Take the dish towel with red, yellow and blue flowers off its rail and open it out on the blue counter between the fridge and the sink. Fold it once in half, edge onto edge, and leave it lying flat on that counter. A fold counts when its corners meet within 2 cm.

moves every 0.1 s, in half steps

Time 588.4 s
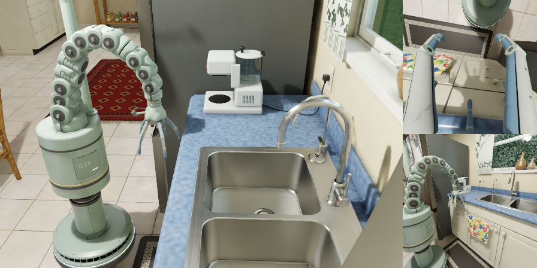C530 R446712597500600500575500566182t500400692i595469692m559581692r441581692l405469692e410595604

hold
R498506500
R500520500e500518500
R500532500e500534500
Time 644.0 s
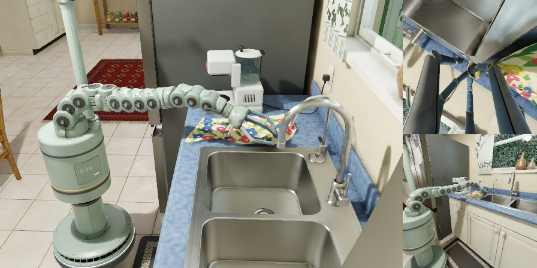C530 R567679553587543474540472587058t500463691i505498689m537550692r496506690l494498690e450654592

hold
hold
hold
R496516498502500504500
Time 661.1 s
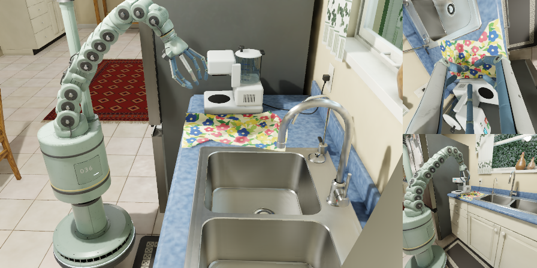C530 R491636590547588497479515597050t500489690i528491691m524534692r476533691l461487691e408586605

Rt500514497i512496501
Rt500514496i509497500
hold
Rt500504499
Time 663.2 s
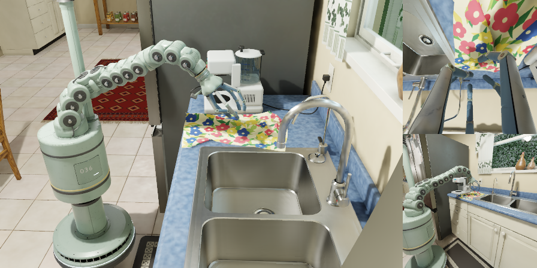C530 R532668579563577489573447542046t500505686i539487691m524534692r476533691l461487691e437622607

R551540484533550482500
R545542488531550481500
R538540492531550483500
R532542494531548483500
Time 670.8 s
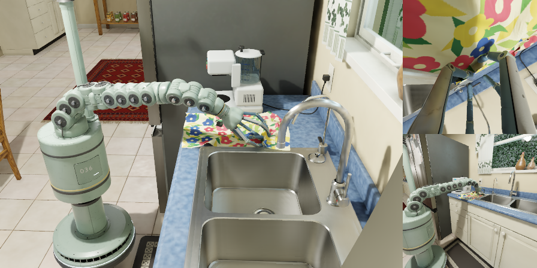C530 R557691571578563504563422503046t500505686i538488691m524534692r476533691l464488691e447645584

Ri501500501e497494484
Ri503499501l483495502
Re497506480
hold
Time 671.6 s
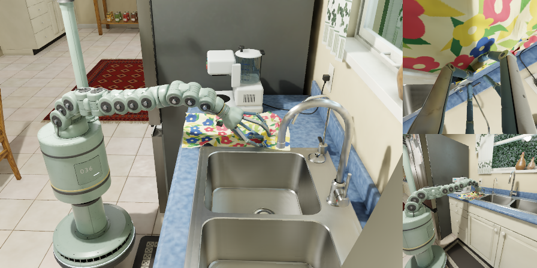C530 R557691571578563504563422503046t500505686i540487691m524534692r476533691l463488691e446648580

R498504490i503499501e504538492
Ri501500501e508536496
Re510534502
R498496490498502502500i498501501
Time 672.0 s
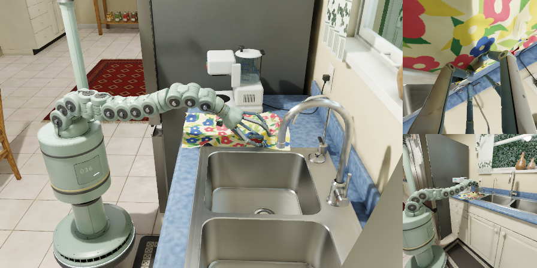C530 R557691571578563504563422503046t500505686i541487692m524534692r476533691l463488691e447655580

R496478492498504502500i496501500
R492460492498506502500e495430514
R492452500500506502500i499500500l494498500e495436522
R483450511494500504500i501500500l508503499e501464520
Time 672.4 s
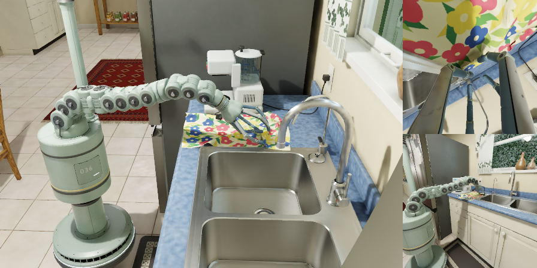C530 R556682570577564501564423501046t500505686i538488692m524534692r476533691l449483693e446645582

R474454509484488507500l511504499e497462518
R467452514476480509500l509503499e485428515
R457448522475478511500e465396510
R445446523473478511500e453388518
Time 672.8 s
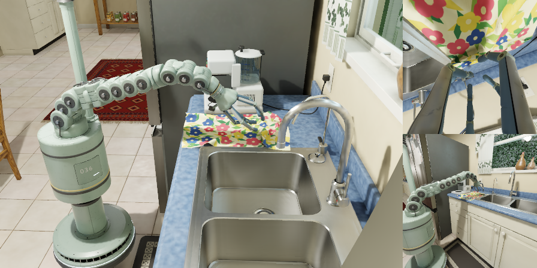C530 R548673573573569500567429522046t500505686i539487692m524534692r476533691l459487692e442631585

R432442531471476511500l501500500e445388529
R422442534471476513500
R420440534471476513500
R422440536471474513500
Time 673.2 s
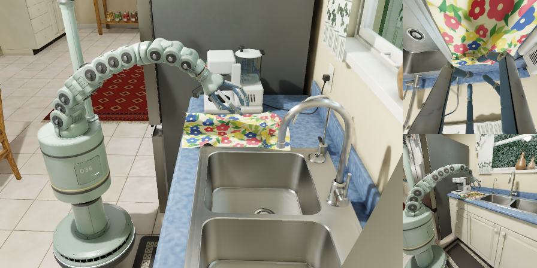C530 R534663580568573498566440545046t500505686i539487692m524534692r476533691l460487692e429608593

R428438535473472513500
R434436531473470515500
R438440531473466517500
R441436529475464517500
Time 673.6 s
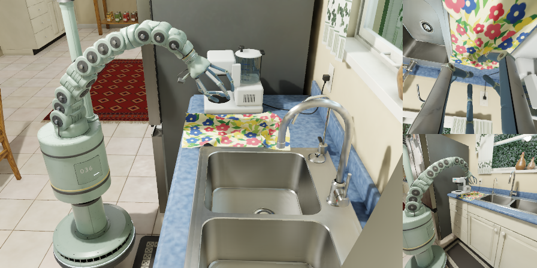C530 R517648587561579496556460572046t500505686i539487692m524534692r476533691l460487692e419595599

R443436527477464517500
R447438526477464517500
R457454522481472515500
R473468515487480511500e518510497
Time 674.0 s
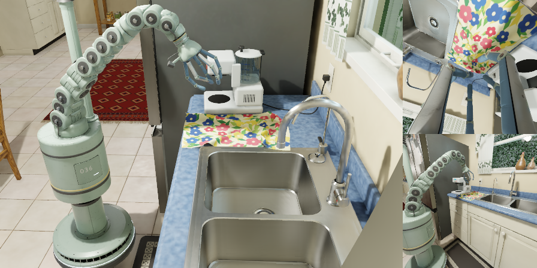C530 R506637592554584496542477588046t500505686i539487692m524534692r476533691l460487692e416591601

R481476511492484508500e526516491
R481474511492486506500e532528492
R478480509492486508500e532524509
R484492509496490506500e523514517
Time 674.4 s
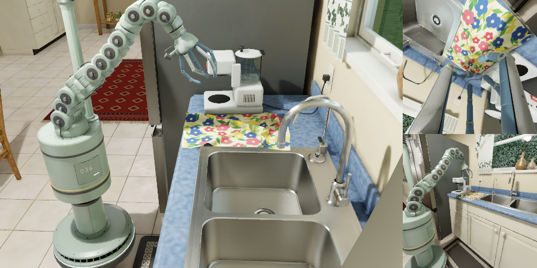C530 R501632594551586497533484593046t500505686i539487692m524534692r476533691l460487692e420593601

R492502506498496504500
hold
R498504502
hold
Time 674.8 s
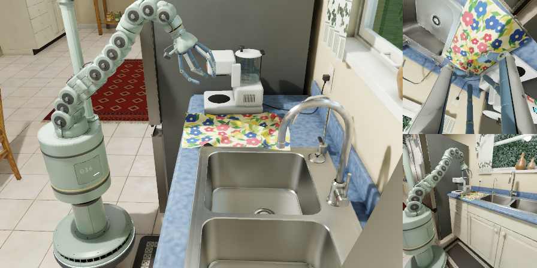C530 R501632594550586497532485594046t500505686i539487692m524534692r476533691l460487692e421594603

R506506502502502500500e498498498
R527522513508510496500e490492494
R543540522514518493500e488494497
R551556524520522491500
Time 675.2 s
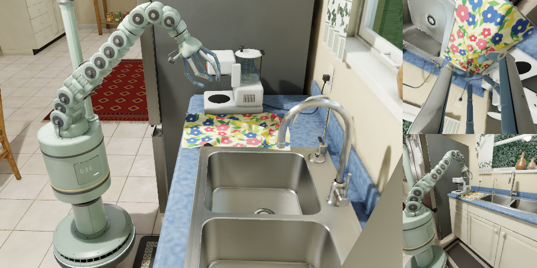C530 R507638598552586498540478589046t500505686i539487692m524534692r476533691l460487692e421594602

R561562531523526489500
R569566531525528487500
R573572533525528485500
R573572533525530485500
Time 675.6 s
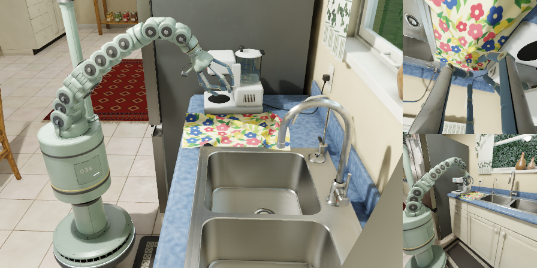C530 R521652604558581502554460574046t500505686i539487692m524534692r476533691l460487692e424598605

R573568531525530485500
R577570530527530485500
R581564528533532486500
R587566526537532486500
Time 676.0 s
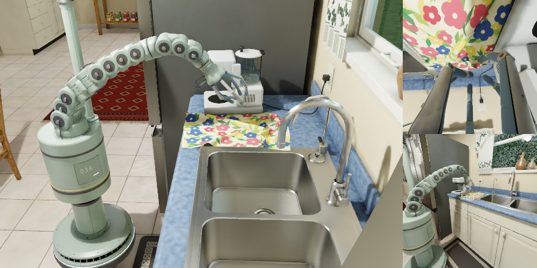C530 R538666610565576504564442550046t500505686i539487692m524534692r476533691l460487692e433610608

R593566524539532486500
R585564522541534486500
R575562518541534486500
R556558511535528488500
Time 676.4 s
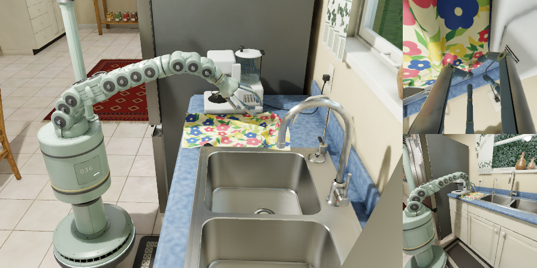C530 R555679614572569508567427516046t500505686i539487692m524534692r476533691l460487692e445628608

R536554508520518491500
R520544505508508494500
R508540502
R506532500
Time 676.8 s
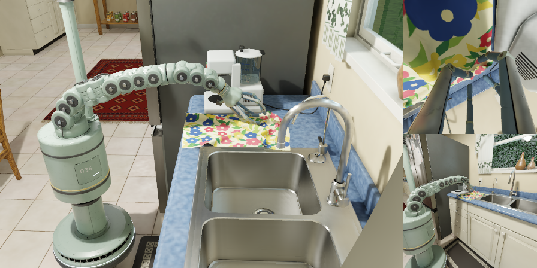C530 R559689615574566508566425508046t500505686i539487692m524534692r476533691l460487692e447635609

R502524502
R500516500
R500508498
Ri501500500
R500506500i502499499
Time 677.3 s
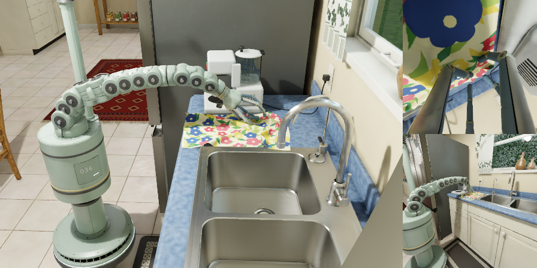C530 R559691615575566508565425508046t500505686i539487691m524534692r476533691l461487691e447636608

Ri503499499
hold
Rl499500500
R488504501500500502500i503499502
R474504503500498504500i502499503l498499500
R462504500500498506500
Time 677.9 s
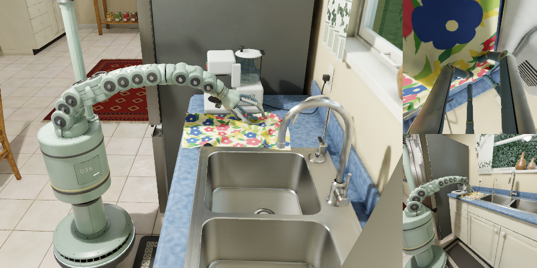C530 R556691615575566509566425508046t500505686i539487692m524534692r476533691l461487691e446633609

R462506498500498506500i501500500l500500501
R462504498500498506500i503499499l501500500
R462504500500496508500i505499498
R462504502500496508500i505498499
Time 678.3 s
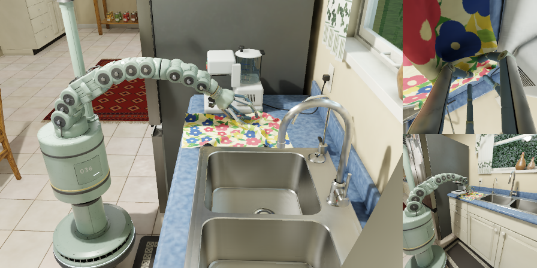C530 R548691615572568510568427509046t500505686i539487691m524534692r476533691l462488691e441625609

R464504500500498506500i505498500l497499501
R474504501500498506500i504499502l495498502
Ri501500503l494498502
hold
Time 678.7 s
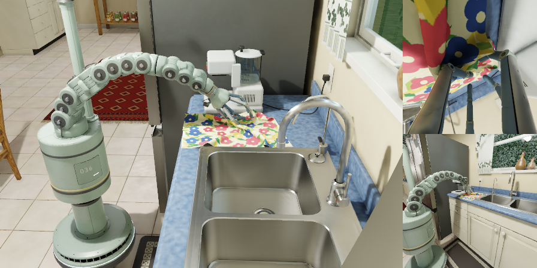C530 R543691615570570511570429510046t500505686i542486691m524534692r476533691l461487692e438621609

Ri498501500l499500499
Ri496501499
R498498500i495502498l500500498
R494474498
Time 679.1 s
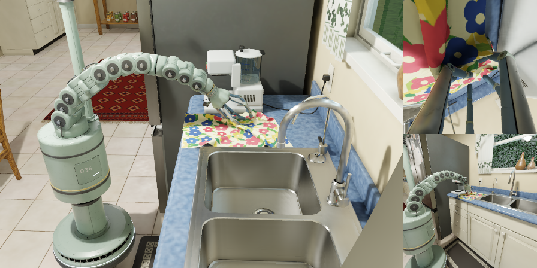C530 R543691615570571511570430510046t500505686i538488691m524534692r476533691l461487691e438621609

R494454496496498502500i500500499l499500500
R492450496490492502500i502499501l500500501
R494456498482482499500i503499501
R492460498472470499500
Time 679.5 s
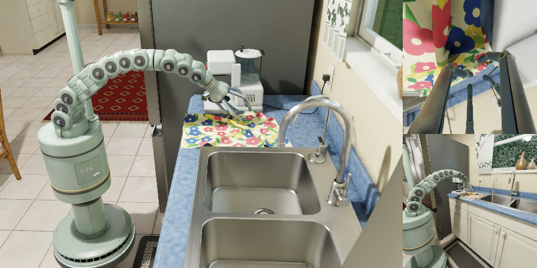C530 R541682614569572510570431520046t500505686i538487691m524534692r476533691l460487691e435616609

R492466496464464498500
R492472496462460496500
R492472496462460496500
R492474496462460496500
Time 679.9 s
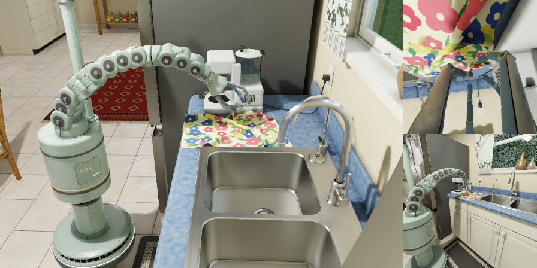C530 R539675613567573509558440555046t500505686i539487691m524534692r476533691l461487691e434613608

R492476498462460496500
R490482498462460496500
R490488496462460498500
R490492498460460498500
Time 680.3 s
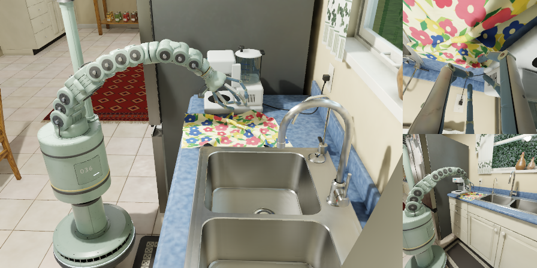C530 R537671613567574508536459584046t500505686i539487691m524534692r476533691l461487691e432612608

R494494498466466496500
R496496500482480497500
hold
hold
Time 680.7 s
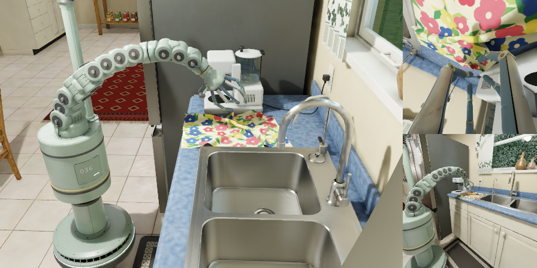C530 R536670612567574507521472594046t500505686i539487691m524534692r476533691l461487691e431611608

hold
Rt500492504
R500500500t500489502
Rt500491500
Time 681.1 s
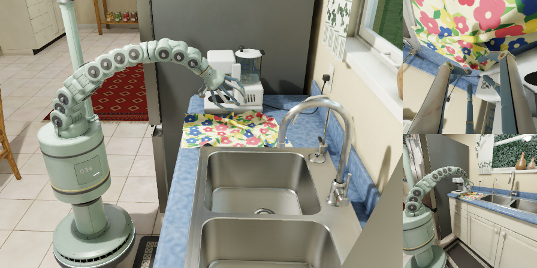C530 R536670612567574507521472594046t500496688i539487691m524534692r476533691l461487691e431611608

Rt500491500
Rt500487502
Rt500486502
Rt500486502
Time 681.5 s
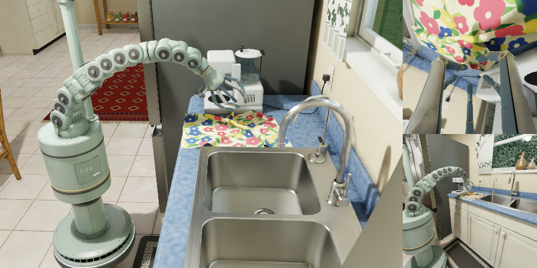C530 R536670612567574507521472594056t500480690i539487691m524534692r476533691l461487691e431611608

Rt500486501
Rt500486501
hold
hold
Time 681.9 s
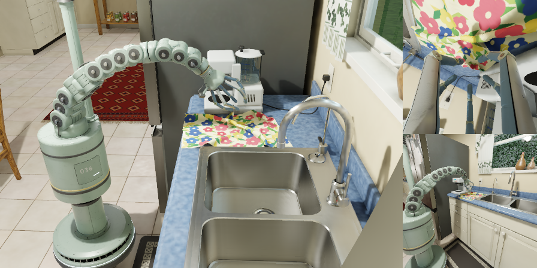C530 R536670612567574507521472594067t500464691i539487691m524534692r476533691l461487691e431611608

hold
hold
R526504509510512496500t500499500i499500500m499499500l501500500
R551510518518522495500t500504499i493502499m495493498r504494499l507502499e536534510
R561516523522526493500t500498500i499500500m499498500r501499500l502500500e541544512
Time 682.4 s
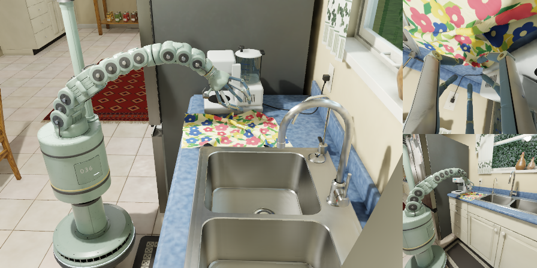C530 R543672615569572507529463588060t500466691i535489691m522530691r478530691l464488691e435615609

R555514521522528491500i499500501m500500501r501499501l501500501
R549514518525528489500m501501501l499500501
R547516520525526489500
R539516512522526491500
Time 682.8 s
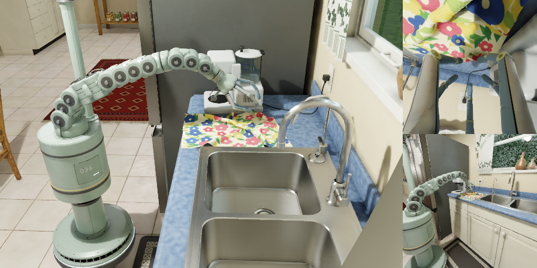C530 R554675618574567505543447573064t500462691i536488692m522531692r478531692l464488692e442624611

R535516512520526491500
R528516509516520493500
R522522503512514495500
R518522501506508496500
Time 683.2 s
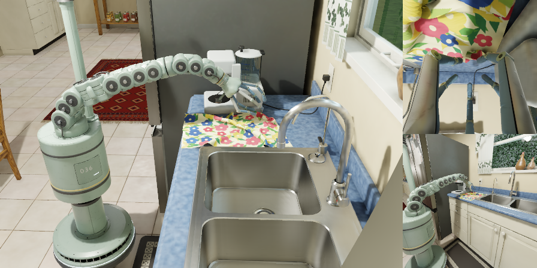C530 R560678619577563502549438560064t500462691i536488692m522531692r478531692l464488692e446631614

R516520503
R516524503
R514526503m501501500
R510526502
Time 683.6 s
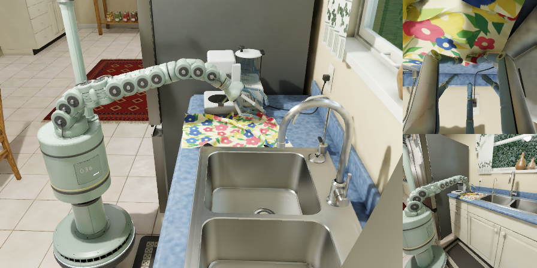C530 R563683619578563502549437560063t500462691i536488692m522530692r478531692l464488692e449637614

R508526502
R504516502
Rm501502500
hold
hold
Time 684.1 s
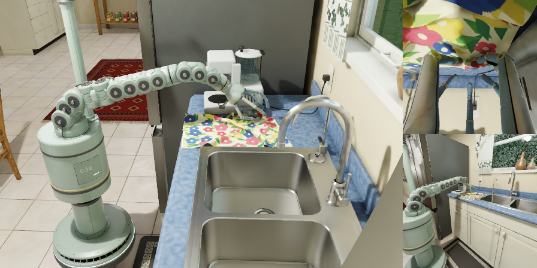C530 R563686619578563502549437560063t500462691i536488692m522530692r478531692l464488692e450640614

R500504498508508500500t500504501i495502500m497496500r503495500l505502500
R498508496516514501500
R498508496512512501500t500505500i495502500m497496500r503495500l505502500
R496506496t500507500i495502500m497496500r503495500l505502500
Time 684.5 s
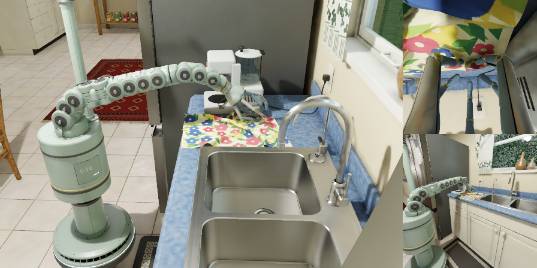C530 R563687619578563502553433552053t500466692i531490692m519526692r481526692l469490692e450639615

R498502500i495502500m497496500r503495500l505502500
R496500500t500506500i495502500m497496500r503495500l505502500
R496504502t500506500i495502500m497496500r503495500l505502500
R496504500t500506500i495502500m497496500r503495500l505502500
